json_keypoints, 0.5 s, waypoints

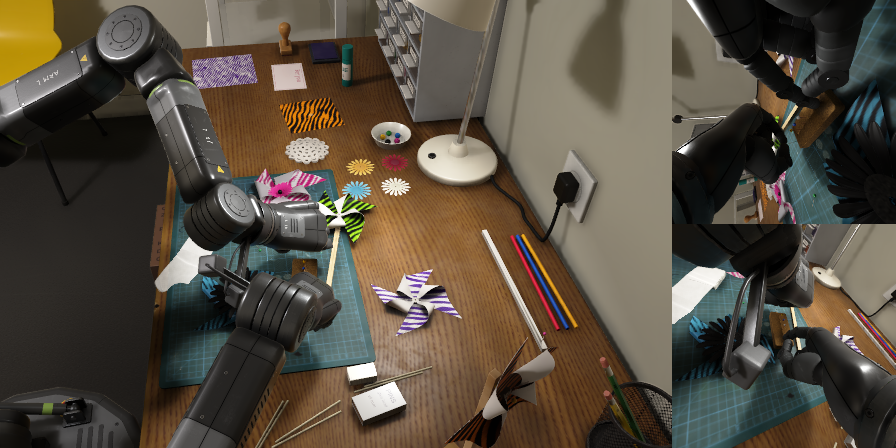R 567 -95 771, -19 18 -97, 67 74 1, 0, tips 33 78 94, 29 110 121, 5 40 64, -10 37 59, -22 38 55. L 614 52 780, 10 61 -79, -98 17 0, 0, tips 17 -39 107, 19 -52 108, 7 -45 65, -10 -42 57, -22 -42 52. Camera 519 -628 1454, 16 72 -68, 98 -22 0
{"right": {"points": [589.0, -116.7, 886.4, 560.0, -102.1, 770.4, 573.3, -87.3, 770.7], "thumb": [32.5, 77.8, 94.1], "index": [28.8, 110.3, 121.1], "middle": [5.2, 40.1, 63.7], "ring": [-9.8, 37.3, 58.5], "little": [-22.1, 37.9, 54.6]}, "left": {"points": [602.0, -20.8, 874.0, 604.6, 54.0, 779.7, 624.3, 50.6, 779.6], "thumb": [17.0, -38.6, 106.6], "index": [19.0, -52.0, 108.0], "middle": [6.6, -44.8, 64.6], "ring": [-10.4, -42.2, 57.1], "little": [-21.6, -41.6, 52.1]}}

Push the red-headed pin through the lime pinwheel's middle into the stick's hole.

{"right": {"points": [588.9, -115.5, 884.5, 559.0, -102.2, 768.7, 572.3, -87.3, 768.7], "thumb": [32.7, 77.6, 94.2], "index": [27.8, 105.4, 122.9], "middle": [5.8, 40.7, 63.6], "ring": [-9.7, 37.6, 59.0], "little": [-22.0, 38.0, 54.5]}, "left": {"points": [602.7, -5.1, 892.4, 613.7, 71.7, 800.2, 633.6, 66.3, 800.4], "thumb": [17.6, -41.9, 105.0], "index": [20.0, -47.2, 104.9], "middle": [6.5, -44.8, 64.6], "ring": [-10.6, -42.4, 56.8], "little": [-20.7, -40.8, 52.7]}}
